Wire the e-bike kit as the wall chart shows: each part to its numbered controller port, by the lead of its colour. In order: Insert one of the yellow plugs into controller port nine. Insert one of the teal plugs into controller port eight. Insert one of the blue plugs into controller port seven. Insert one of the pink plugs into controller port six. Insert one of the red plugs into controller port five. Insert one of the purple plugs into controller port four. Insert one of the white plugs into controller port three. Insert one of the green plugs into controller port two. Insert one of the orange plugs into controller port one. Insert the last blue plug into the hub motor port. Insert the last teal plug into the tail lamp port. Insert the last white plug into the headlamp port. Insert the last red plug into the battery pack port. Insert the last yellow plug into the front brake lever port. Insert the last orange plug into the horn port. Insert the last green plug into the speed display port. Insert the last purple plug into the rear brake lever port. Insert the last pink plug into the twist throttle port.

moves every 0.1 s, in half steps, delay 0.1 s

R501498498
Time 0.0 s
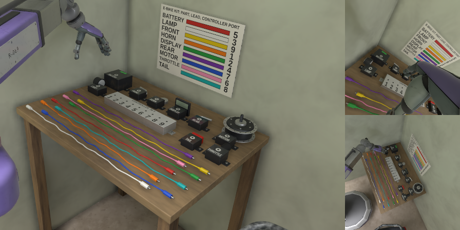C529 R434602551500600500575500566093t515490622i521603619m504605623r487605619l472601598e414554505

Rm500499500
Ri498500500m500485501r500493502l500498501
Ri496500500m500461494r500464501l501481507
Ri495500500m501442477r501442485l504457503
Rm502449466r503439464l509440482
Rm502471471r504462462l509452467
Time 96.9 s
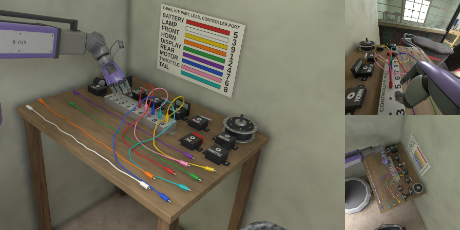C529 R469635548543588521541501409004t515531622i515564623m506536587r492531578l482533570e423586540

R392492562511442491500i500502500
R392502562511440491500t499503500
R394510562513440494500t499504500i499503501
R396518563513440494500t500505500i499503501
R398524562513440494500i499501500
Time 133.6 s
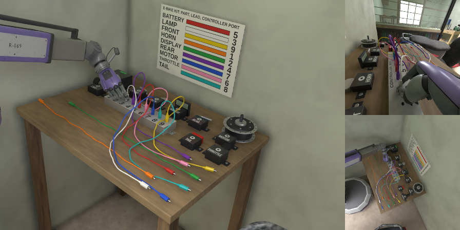C529 R467648559551585515533497406000t516542621i517563623m507533570r492529564l483531556e421600555

hold
hold
R504498495t501515494i502482495
R505496491t500503499i500497499r500500499
Rt500500499i500501500r500500501
Rt501500499r499500500
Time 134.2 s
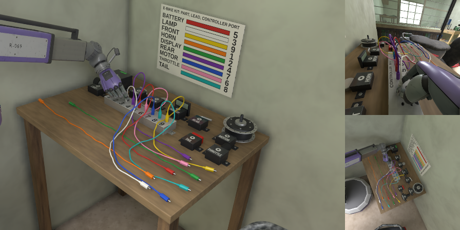C529 R467648559550585515533497406000t515540622i518563623m507533570r492529564l483531556e421600554

Rt501501499i500501500r500500499
Rt501501499i500502500r500500499
Rt501498500i500505501
Rt501493500i499505501m500501507r500501506l500500502
Rt500490500i498502500m500502509r499501507l500500509
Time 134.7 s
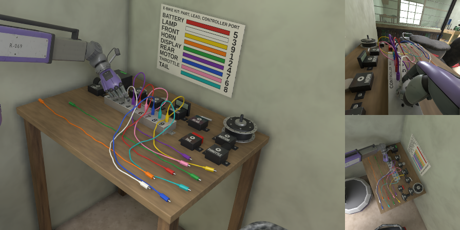C529 R468648559550585515533497406000t515537621i517566623m507533570r493529564l483531557e421600553

Ri498499500m500502509r499500505l500499508
Rt500497501i499498500m499502508r499501504l500500507
Rt500500501m499502505r500501503l500500505
Rt500501500i500499500m499502506r500501503l500501502
Rm500501504r500501503l500501502
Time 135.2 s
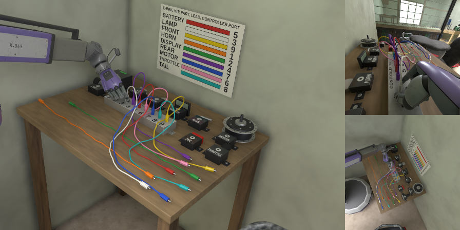C529 R468648558550585515533497406008t515528622i515567623m506535582r492530574l482530566e422600553

R499498497t500501500i500499500r500501503l500502504
R489492494t500506499i500494499r500500502l500501503
R478484491t500501500i500498500m500500501r500500502l500501503
R470466488
R466448487499500502500i500502500
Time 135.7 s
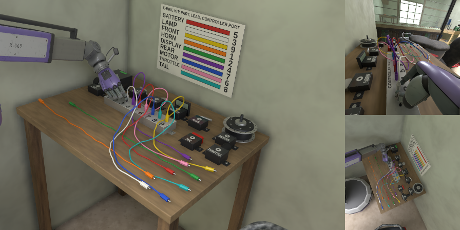C529 R466646558550585515533497406003t515532622i516563622m506536586r492531578l482532570e420599553

R463436490504506514500
R459436495505514529500
R459452497510522541500
R456470499512526548500
R455482496513528552500
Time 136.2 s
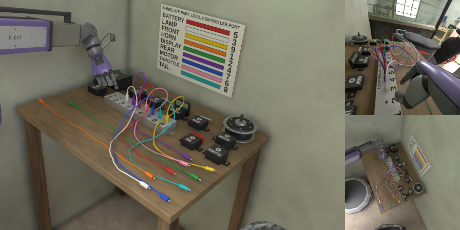C529 R455633556537592515525506403005t515530622i516565623m506536587r492531579l482532570e418582551

R455490496512528554500
R453496495512528554500
R455498496512528554500
R453502495514526555500
R453506495514526555500
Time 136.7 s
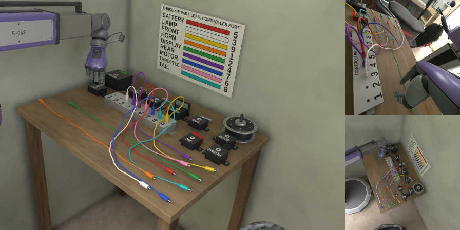C529 R442631556498598521495521402005t515530622i516565623m506536587r492531579l482532570e430573550

R454510494514528555500
R454514494512528554500
R454516494512528554500
R456520494514528555500
R456524492514528555500
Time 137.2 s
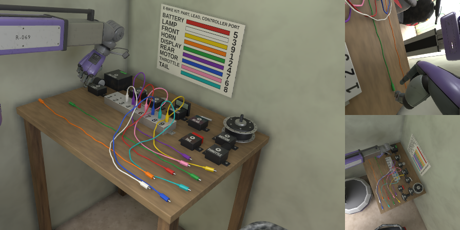C529 R429634555463586536462521410005t515530622i516565623m506536587r492531579l482532570e442579542

R456528492514528555500
R460534493514528555500
R465540493513526552500
R471546493511520539500
R478548495507512523500
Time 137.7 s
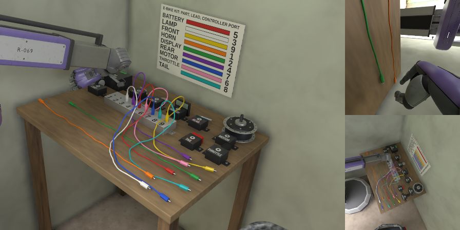C529 R417641555440558555436506424005t515530622i516565623m506536587r492531579l482532570e449599531

R489534496
hold
hold
hold
R500522500
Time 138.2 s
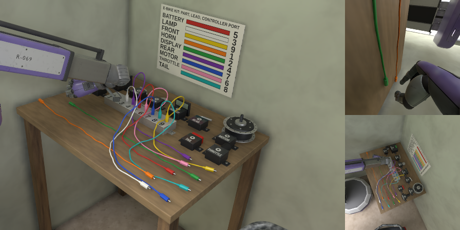C529 R414647555438550560431502427005t515530622i516565623m506536587r492531579l482532570e449609528

R500546500
R501550498
R501540498
R501526498
R499518497
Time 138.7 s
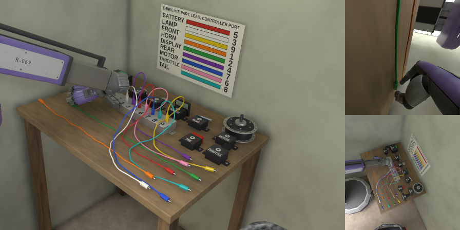C529 R414656555438550560431502427005t515530622i516565623m506536587r492531579l482532570e449617528

hold
hold
hold
Rt500504500i500497499
R501500498t500505500i500495499
Ri500498500
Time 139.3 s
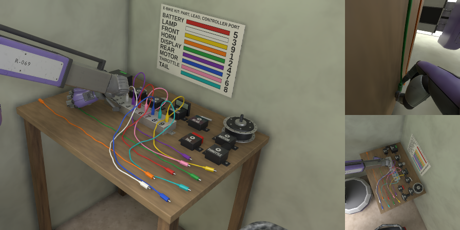C529 R414659555438550560431502427005t515530622i515564622m506536587r492531579l482532570e449619528

Rt501505500i500502500
Ri500501500
Rt501504500i501498500
Rt501505500i500498500
Ri500499500
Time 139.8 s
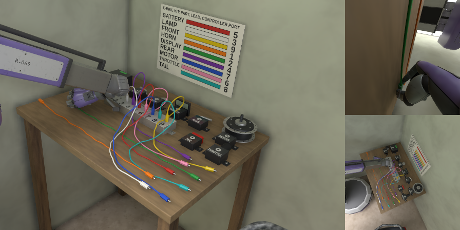C529 R414659555438550560431502427000t514536622i516563622m506536587r492531579l482532570e449619528

Rt501501499
Rt502510496i501491498m500499498r500500497l501500499
Rt503518492i503482495m500498496r500499496l501499496
Rt504523489i504476492m500498496r500499496l502499496
Rm500498496r500499496l502499496
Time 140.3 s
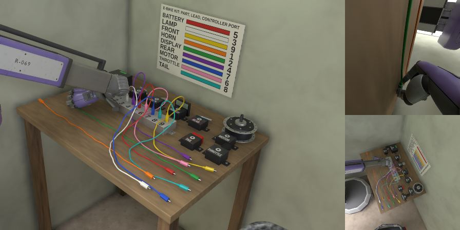C529 R414659555438550560431502427000t514539622i516562622m506536586r492531577l482532569e449619528

Ri504476492m500498496r500499496l502500496
Rm501498496r500499496l501499496
Rt503521490m501498496r500499496l501499496
Rm501499496r500499496l500499496
Ri501477492m500499496r500499496
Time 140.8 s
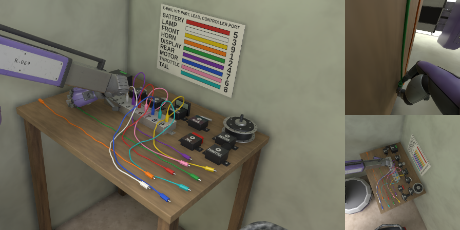C529 R413658555437549560431501427000t515540621i519561622m507534582r492529571l484530562e449618528

R504504499m500499496r500499496
R504486499t505522490m500499496r500499496l500501498
R503460499499500497500t504519491i503482494m500499496r500500496
R504436499497492484500t503513495i501489497m500499496
R508420501493484468500t502510496i501492498m500499496r500500497l500501499
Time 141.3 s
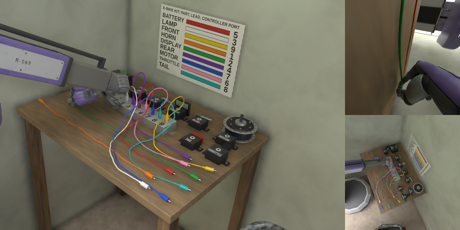C529 R414655555438550560431501428000t515539622i516561622m507533577r492528566l483530557e449615528

R515412505491476455500i501491498m500499496r500500497
R521412507489474450500t502512496i502487497m500499496
R527414509488472446500t502514495i502484496m500500496l501500501
R531418508488472446500t503517493i503483495r499501499
R539424510488472446500t503521490i503482494
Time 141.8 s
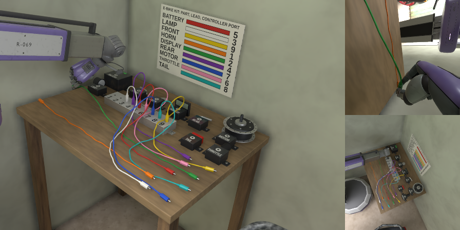C529 R419636556451575544450518415000t515538622i516560622m507532571r492528564l483531556e441585537

R545430510488472446500t503523489i503480493
R553436511488472446500t504523489i504478493
R559446513488472446500t503522489
R567462513487472443500i502477492
R571480514487472443500t506522490i494480492
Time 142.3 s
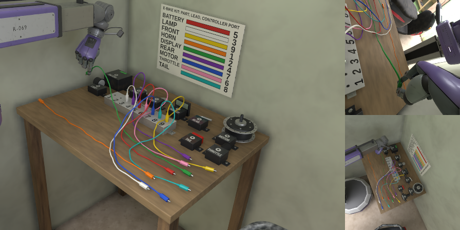C529 R432619558483595527483524405000t513540621i526558622m507533570r492529564l483531556e431563549

R571504514487472443500t508517492i491487495
R568528511487472443500i493485494
R554552509487470443500i500481493
R540568507489470444500
R524578504489474448500
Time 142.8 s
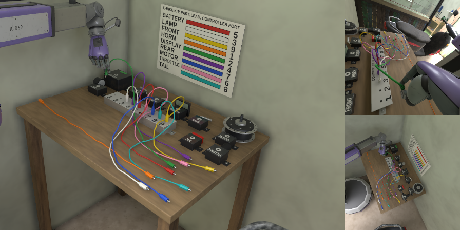C529 R450622561524595517517513402000t503541619i517557621m507533570r492529564l483531556e421569556

R515580500493478458500
R508570501496488473500t514522491i502485494
R503556499
R501534498
Rt514518493i501488496
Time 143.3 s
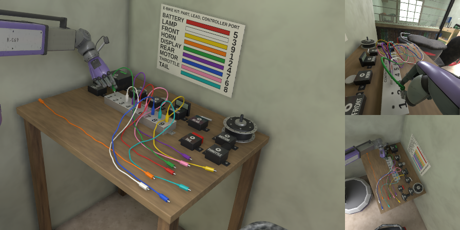C529 R455639562549585518533500406000t503540620i518555621m507533570r492529564l483531556e411591555

Rt513512497i500496499
R501498496t513509498i500498500
Rt512511497
Rt507512496
Rt504512496i501493498
